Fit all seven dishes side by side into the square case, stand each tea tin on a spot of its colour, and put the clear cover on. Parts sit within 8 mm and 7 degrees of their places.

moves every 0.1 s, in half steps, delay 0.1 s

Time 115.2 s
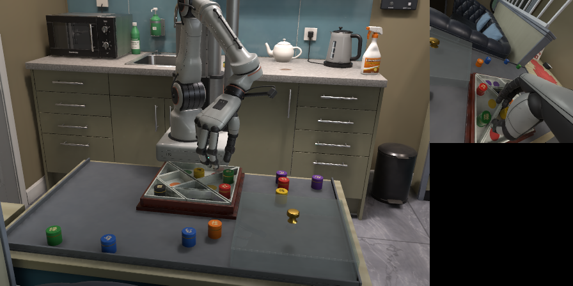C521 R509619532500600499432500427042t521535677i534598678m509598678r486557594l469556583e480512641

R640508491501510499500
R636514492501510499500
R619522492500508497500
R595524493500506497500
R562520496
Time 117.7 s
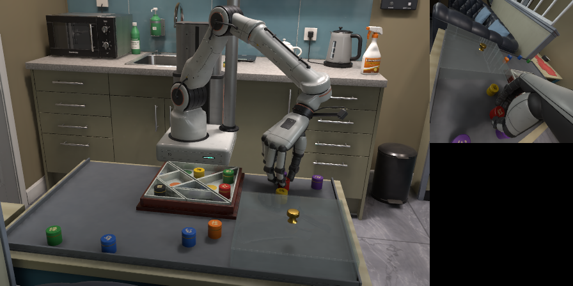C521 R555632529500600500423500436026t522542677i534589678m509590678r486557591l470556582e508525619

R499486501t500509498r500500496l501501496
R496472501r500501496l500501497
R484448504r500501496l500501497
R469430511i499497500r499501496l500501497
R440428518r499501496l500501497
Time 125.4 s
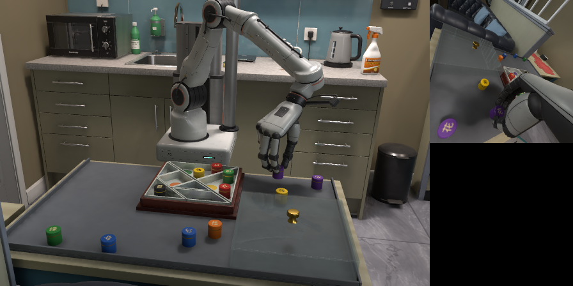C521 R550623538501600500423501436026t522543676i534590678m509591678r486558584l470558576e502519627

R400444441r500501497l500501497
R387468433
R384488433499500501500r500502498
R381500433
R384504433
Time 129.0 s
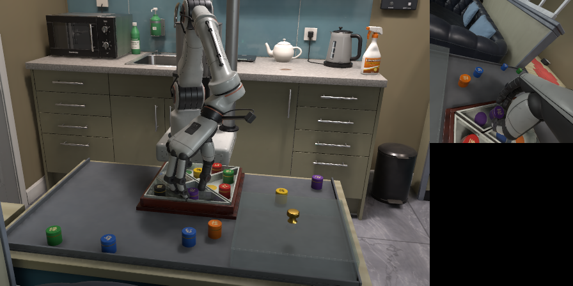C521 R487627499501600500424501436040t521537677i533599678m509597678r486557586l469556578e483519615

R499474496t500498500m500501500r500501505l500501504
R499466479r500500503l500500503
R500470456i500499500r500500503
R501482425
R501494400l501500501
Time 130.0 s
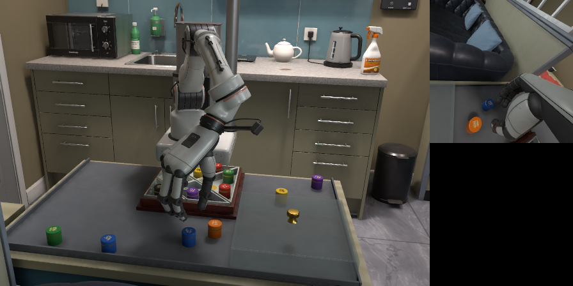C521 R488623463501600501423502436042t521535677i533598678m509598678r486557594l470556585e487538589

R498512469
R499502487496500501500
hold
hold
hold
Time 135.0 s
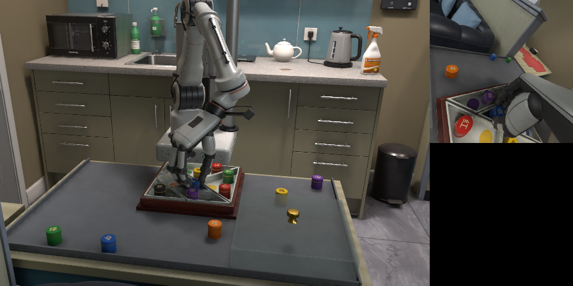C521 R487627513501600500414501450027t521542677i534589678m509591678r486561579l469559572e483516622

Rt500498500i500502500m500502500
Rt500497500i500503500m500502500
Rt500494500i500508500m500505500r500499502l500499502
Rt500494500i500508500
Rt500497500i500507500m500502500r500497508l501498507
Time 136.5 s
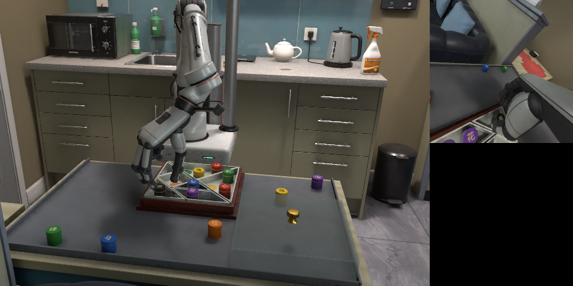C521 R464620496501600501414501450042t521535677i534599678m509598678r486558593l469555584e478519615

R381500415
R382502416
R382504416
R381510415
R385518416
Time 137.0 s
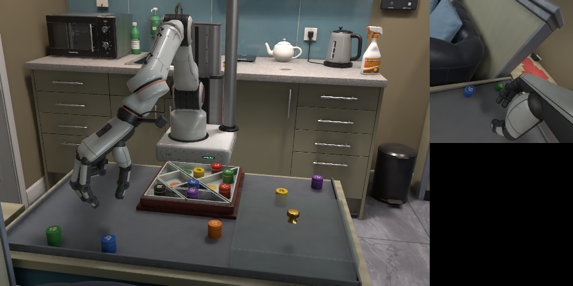C521 R432621472502600501414502450042t521535677i534599678m509598678r486557594l469555584e468532595

R397520427
R417516438
R444510459
R469506477
R488500490
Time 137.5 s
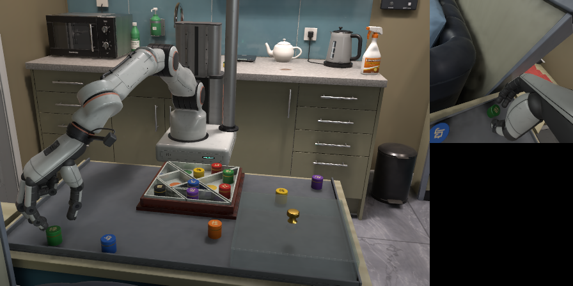C521 R410626456502600501414502450042t521535677i534599678m509598678r486557594l469555584e457553578

hold
hold
hold
hold
hold
R501498501
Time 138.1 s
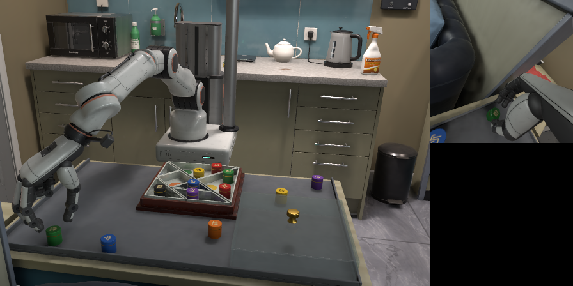C521 R409626454501600500414500450042t521535677i534599678m509598678r486557594l469555584e456555577

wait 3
R500502503
R500508503
R501518501
R501522501t500503500i500497500m500496500
R501518501499502501500t500506500i500495500m500494500
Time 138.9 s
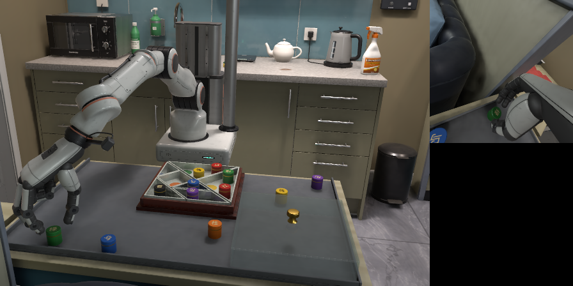C521 R409628454501600500414500450042t521535677i534599678m509598678r486557594l469555584e456555577

R500510503i500495500m500494500
R500506503500500500500t500505500i500495500m500494500
Rt500504500i500495500m500494500
R500500500t500499500i500495500m500499500
R500502500t500499500i500495500m500500499
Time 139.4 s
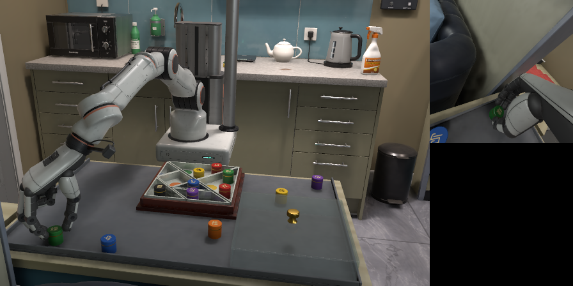C521 R409631454500600500413500450028t522541677i534591678m509590679r486557594l469555584e456555576

Rt500504499i500499500m500497499
Rt501510498i499499499m500495498r500501497l501500498
R500498503t501511498m500495499r500500496l501501496
Rt500509498i499498499r500500496
R500496503i500497499r500500496l501501496
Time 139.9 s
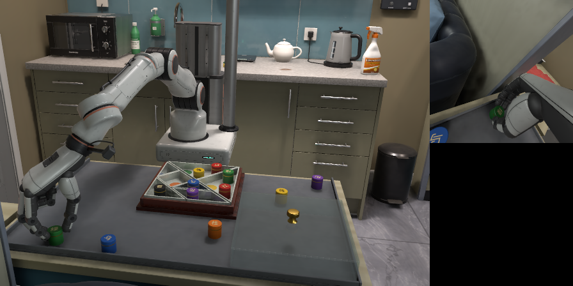C521 R409632454500600500413500450026t522541677i533589678m509589678r486557591l470556582e456556576

R503486506m499494498r500500496l501501497
R510470513r500500496l500501497
R525444532r499501496l500501497
R540430553t500509498r499501496l500501497
R553442571r500501496l500501497
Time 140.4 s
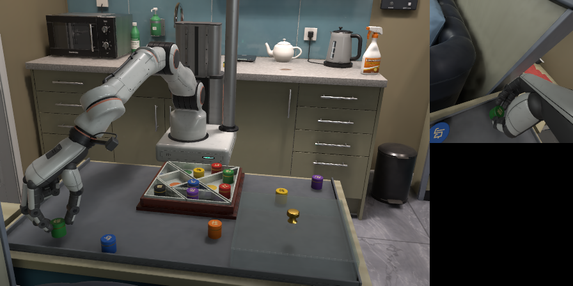C521 R411626458500600499413500450026t522542677i534589678m509589679r486557585l470558576e458549580

R563468581t500510497i499496499m500493497r500501497l500501497
R571484592r500502498
R581492605r499502498
R588498615
R588500615r499502499
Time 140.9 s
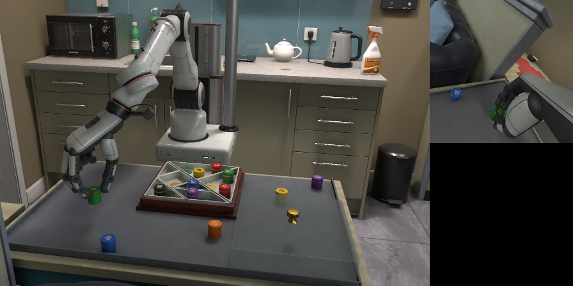C521 R429617481500600498413499450026t522542676i533589678m509589678r486560580l469559573e467526602

R589500617
R588498615
R588500615
R588500615
R586500614
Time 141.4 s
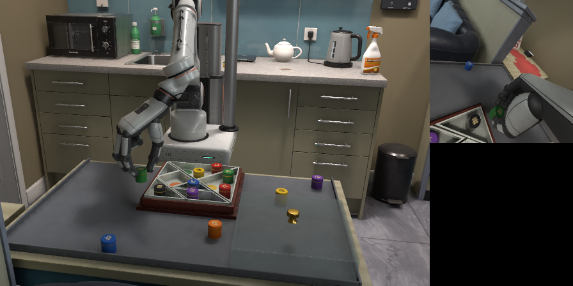C521 R453617512499600498413498450026t522542676i533589678m509589678r485561580l469559572e474514630

R588500615
R582500607
R570502591
R551502568
R531500542
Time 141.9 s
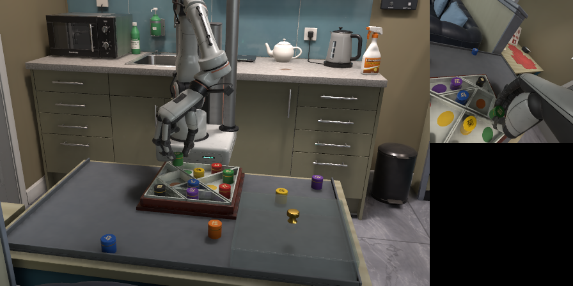C521 R475617541499600498413498450026t522542676i533589678m509589678r485561580l469559572e473511653

R515500522
hold
hold
hold
hold
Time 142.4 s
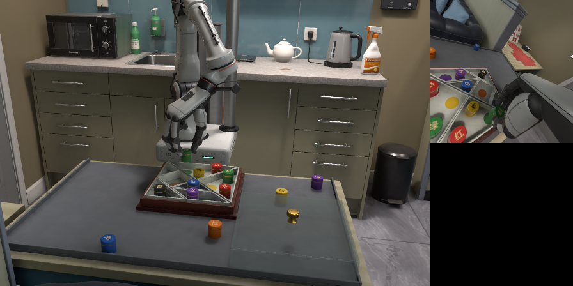C521 R479617547500600499413500450026t522542676i533589678m509589678r485561580l469559572e472511656

R501502501
R501508501
R500520503
R499528501t499510498
R499532501
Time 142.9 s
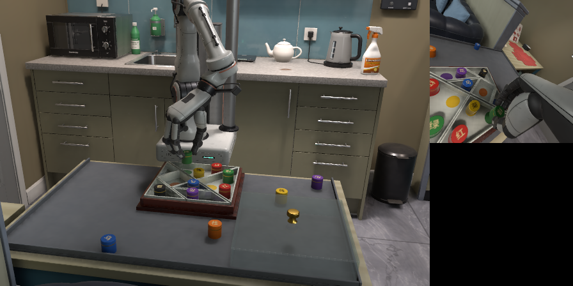C521 R480620547500600500413500450026t522542676i533589678m509589678r485561580l469559572e472511655

R499532501
R500522500
R499512501
hold
R499500501
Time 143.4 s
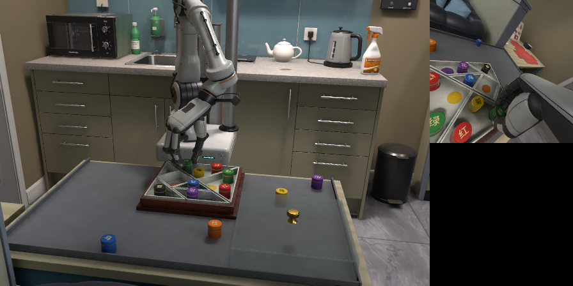C521 R480627547500600500413500450026t521541677i533588678m509589678r485561580l469559572e473511651

hold
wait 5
R497500500t500505499i500499500m500496499
R497502500t500499500i500499500m500499500
Ri500501500m500501500
Rt500499500i500502500m500502500
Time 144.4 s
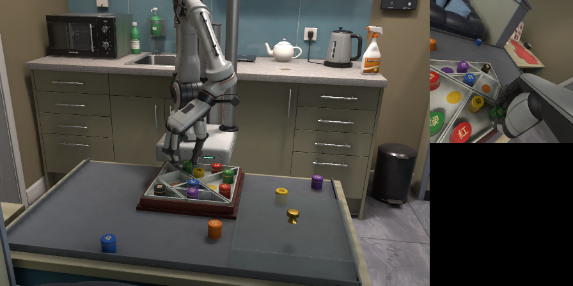C521 R479627547500600500413500450028t521540677i534589678m509589678r485561580l469559572e473511651

Rt500498500i500503500m500503500
Rt500497500i500504500m500503500
Rt500495500i500507501m500505500r500497504l501498504
Rt500495500i500508501r501496505l500498504
Rt499495500i500509501r500498509l501497505
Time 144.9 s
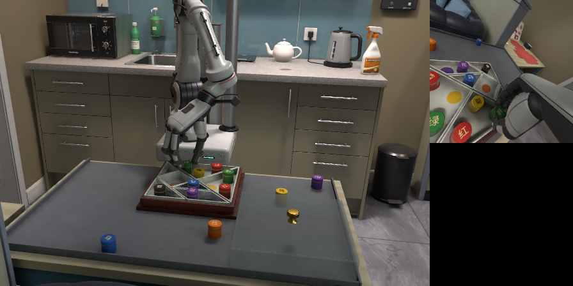C521 R480627547500600500413500450035t522537676i533591677m509595678r485559582l469558575e473511651

R499496501i501508500m500501499r500499507l501499507
R500482500t500501500i500501500r500500506l501499505
R507468496t500501500i500501500m500502500l501500505
R524464488i500499500r500500503
R546470476i500499500l500500502
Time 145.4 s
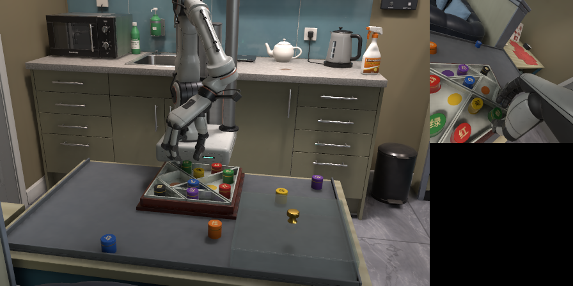C521 R481623546500600499413500450042t521535677i533599678m509598678r486557592l470555583e473511653

R577486460
R602498447
R618500438
R625500434
R625502434
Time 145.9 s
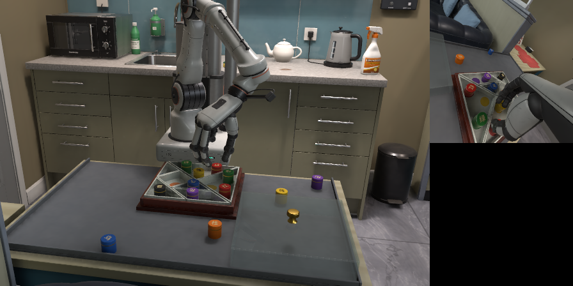C521 R506619533499600500413499451042t521535676i533598678m509598678r486557594l469555584e482512637

R625504434
R625510434
R622516437
R605522445
R582520455
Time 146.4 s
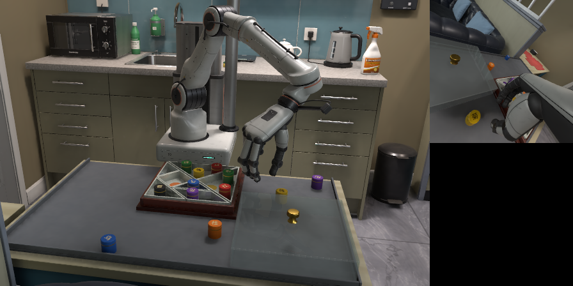C521 R541623516499600501413499451042t521535676i533598678m509598678r486557594l469555584e503525614

R553514472
R526506487
R509500495
hold
hold
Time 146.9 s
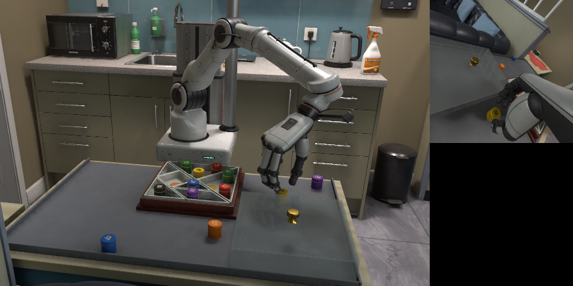C521 R551626510500600500413500450042t521535676i533598678m509598678r486557594l469555584e512534606

hold
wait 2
R499496501
hold
R497496503
hold
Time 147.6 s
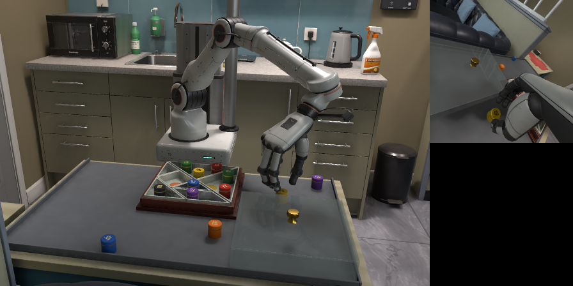C521 R551625510500600500413500450042t521535676i533598678m509598678r486557594l469555584e512534607

hold
R499502501
R499508501
R499518501
R499524501t500502500i500497500m500497500
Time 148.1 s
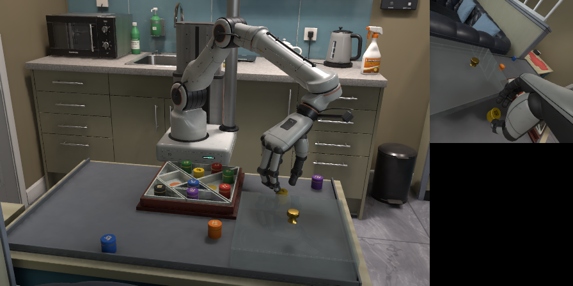C521 R551626510500600500413500450042t521535676i533598678m509598678r486557594l469555584e512534607

R499520501t500505500i500495500m500495500
R497512503i500495500m500495500
R497506503t500504500i500495500m500495500
Rt500504500i500495500m500495500
R499500501t500504500i500495500m500494500
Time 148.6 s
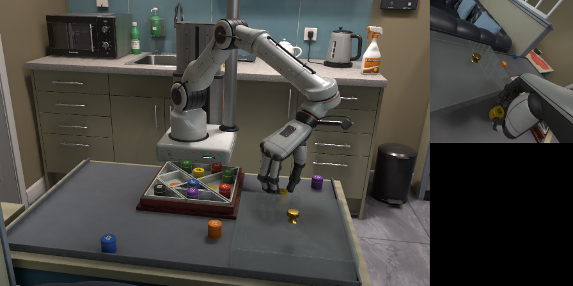C521 R551631510500600500413500450031t521540676i533592678m509592678r486557594l469555584e513535606

R500500503t500499500i500495500m500500499
Rt500502500i500499500m500498499
Rt500507498i500499499m500497498r500500498l501500498
R499500501t501509498m500496499r500500496l501501496
Ri499498499r500500496
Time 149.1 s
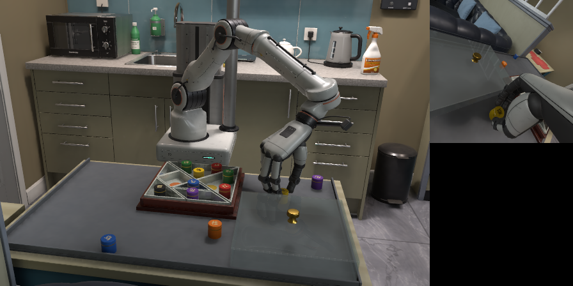C521 R551632510500600500413500450027t521540677i534589678m509590678r486557593l470555584e513535606

Ri499497499m500496499r500500496l501501496
Rt500508498i499496499r500500496l501501497
R496492501500498500500r500501496l501501497
R491482503500496500500r500501496l500501497
R476462506499488499500
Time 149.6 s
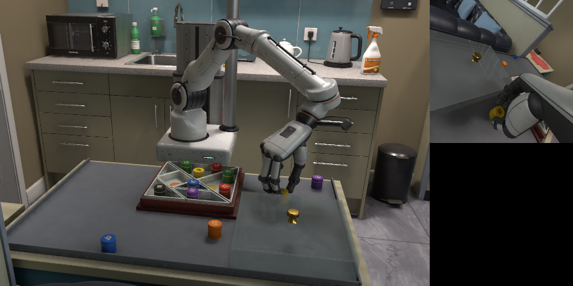C521 R551631510500600500414500450026t521542676i533589678m509590678r486558586l470557578e513535606

R453438512499474499500t501507499r500501496l500501497
R430432517500460500500
R412450520500450500500t501509498m500495498r499501497l500501497
R403470523500446500500t501510497r499502498
R392484526500440500500i500496499m500494498
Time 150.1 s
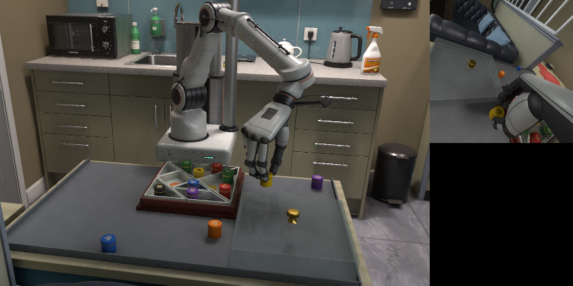C521 R537619513501600500432500427026t522541677i533589678m509590678r486559581l469559573e497520619

R388494527499436501500r500502499
R395498526497440500500
R413498522499452499500t500510498
R427498517500460500500
R445500511500470500500
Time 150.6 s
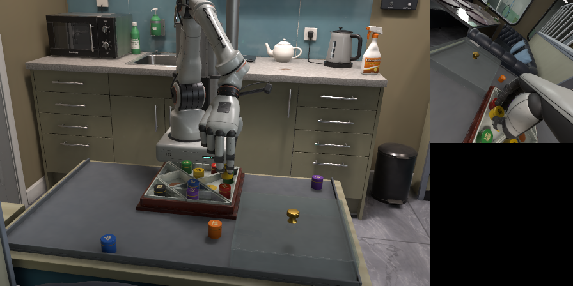C521 R509617519501600500481500402026t522542676i534589678m509590678r486561580l469559572e477511641

R459500509500480500500
R476500506499488501500
R489498503499494501500
hold
Rt501507499i499497500m500496499
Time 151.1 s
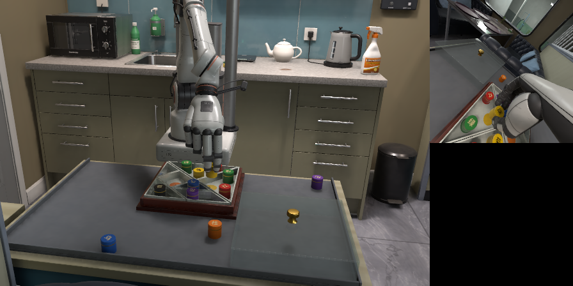C521 R500617521500600499500499400026t522542676i534589678m509590678r486561580l469559572e474511646

R499498501
Ri499497499
R499500501
R499504501
R500512503
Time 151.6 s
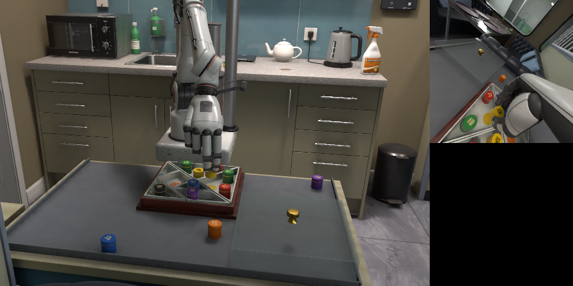C521 R500617521500600499500499400027t522541677i534589678m509590678r486561580l469559572e474511646

R500522503
R499530501
R499532501
R499528501
R499518501
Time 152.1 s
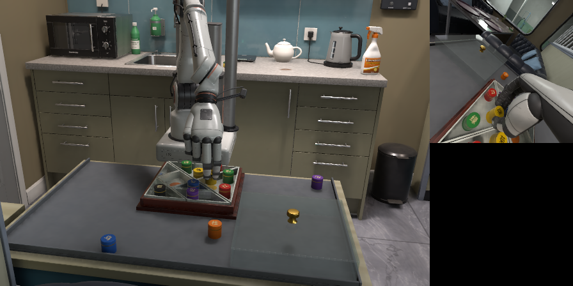C521 R500624521500600500500500400027t522541677i534589678m509590678r486561580l469559572e475511643

R499508501
R499502501
hold
hold
Rt500505499i500498500m500497499
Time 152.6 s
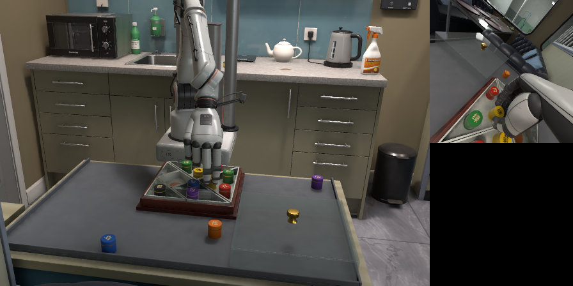C521 R500627521500600500499500400026t522541677i534589678m509590678r486561580l469559572e475511642

R499500501t500501500i500499500m500499500
Rt500499500i500501500m500501500
Rt500499500i500502500m500502500
Rt500498500i500503500m500503500
Rt500498500i500503500m500504500
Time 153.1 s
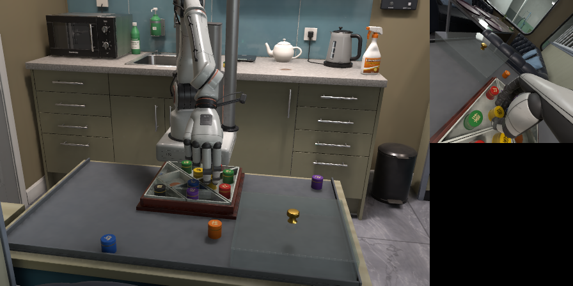C521 R500627521500600499499499400030t522539677i534590678m509591678r486561580l469559572e475511642

Rt500495500i500505500m500508501r500499502l501498503
Rt500495500m500508501r500495505l500498505
Rt499495499i500503500m500506500r500497508l501496506
R499502501r500499505l501498507
Rr500500503
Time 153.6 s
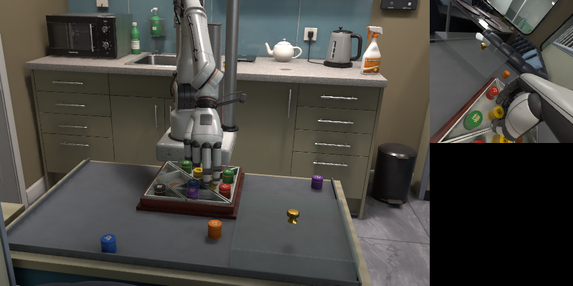C521 R500627521500600499499499400041t521535676i534596678m509599678r486557586l469555578e475511642

Rt500501500m499500500r500500507l500500505
Rt500503500i500499499r500500505
Rt500507499i499497499m500497499r500501501l501501499
R500492500t501510499i499496499m500496499r500500496l501501496
R501478501r500500496
